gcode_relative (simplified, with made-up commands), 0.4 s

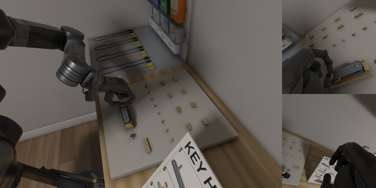R 298 46 563, 0 0 -100, 100 0 0, 11, tips 18 29 106, 17 65 108, 6 44 74, -10 40 66, -21 39 60. L 351 215 70, 0 0 -100, -90 -43 0, 0, tips 11 -36 107, 26 -58 108, 7 -45 70, -10 -42 62, -22 -41 56. Base. Camera 472 -204 533, -8 71 -70, 99 -1 -12

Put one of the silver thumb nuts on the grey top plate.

T1 G91 G1 X-0.1 Y0.5 Z0.0 A0.0 B0.0 C0.0 S11.2
T2 G91 G1 X0.0 Y0.4 Z0.0 A0.0 B0.0 C0.0 S3.3
T2 M100 (thumb) -5.3 8.1 2.0
T2 M100 (index) 4.6 -8.9 2.3
